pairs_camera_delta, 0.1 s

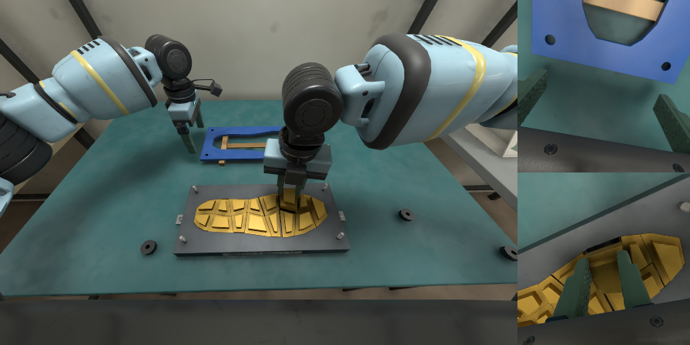R 68 38 388, 2 62 78, 99 12 -11, 28. L -190 -111 525, 0 63 78, 2 78 -63, 110. Base. Head 0 52. Camera 389, 0 -62 -78

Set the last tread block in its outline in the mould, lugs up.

R: position x=+1 y=+0 z=+2 rotation rx=-0.1 ry=+0.0 rz=+0.0 grip=-12 | L: position x=+0 y=+0 z=+0 | base forward=+0 left=+0 turn_left=+0.0
